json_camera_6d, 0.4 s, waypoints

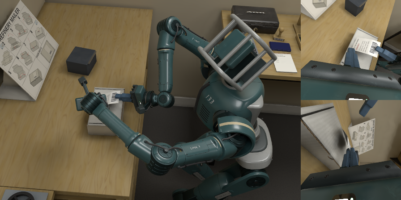R -134 -12 1495, -94 -6 34, -21 -70 -68, 0. L -236 8 1413, -17 -1 98, 97 -15 17, 0. Base. Camera 2050, 3 -69 -72
{"right": {"position": [-0.134, -0.012, 1.495], "rotation": [-0.279, 0.709, -0.647, -0.206, -0.703, -0.681], "gripper": 0.000}, "left": {"position": [-0.236, 0.008, 1.413], "rotation": [-0.144, -0.989, -0.039, 0.974, -0.148, 0.170], "gripper": 0.000}, "base": [0.000, 0.000, 0.000]}

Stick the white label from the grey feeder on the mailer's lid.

{"right": {"position": [-0.138, 0.011, 1.518], "rotation": [-0.271, 0.716, -0.644, -0.233, -0.698, -0.677], "gripper": 0.000}, "left": {"position": [-0.230, -0.003, 1.483], "rotation": [-0.150, -0.988, -0.041, 0.972, -0.155, 0.176], "gripper": 0.001}, "base": [0.000, 0.000, 0.000]}
